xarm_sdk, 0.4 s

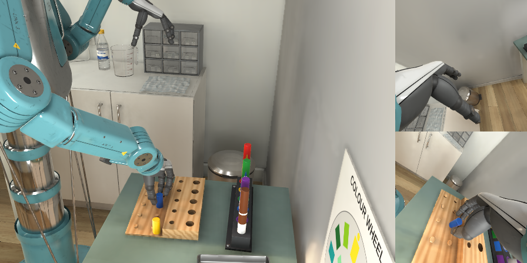R 316 -314 43, 0 0 -100, 70 71 0, 30, tips 15 24 124, 24 69 125, 6 69 125. L 403 71 340, 0 0 -100, -100 0 0, 96, tips 15 12 123, 21 -106 124, 4 -106 125. Base. Camera 135 -1096 630, 30 84 -45, 94 -33 2
right.set_servo_cartesian([316.4, -313.9, 42.7, -180.0, -0.1, 135.6])
right.set_gripper_position(264)
right.move_thumb(14.7, 24.4, 124.5)
right.move_index(23.7, 69.4, 125.3)
right.move_middle(6.5, 69.2, 125.0)
left.set_servo_cartesian([403.5, 70.7, 340.0, 180.0, 0.0, -90.0])
left.set_gripper_position(850)
left.move_thumb(15.2, 12.0, 123.1)
left.move_index(21.2, -105.7, 124.2)
left.move_middle(4.1, -106.2, 125.3)
base.move(0.0, 0.0, 0.0)

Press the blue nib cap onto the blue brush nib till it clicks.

right.set_servo_cartesian([315.9, -313.3, 40.9, -180.0, -0.1, 135.6])
right.set_gripper_position(152)
right.move_thumb(14.7, 34.4, 124.4)
right.move_index(23.7, 61.4, 125.3)
right.move_middle(6.5, 61.2, 125.0)
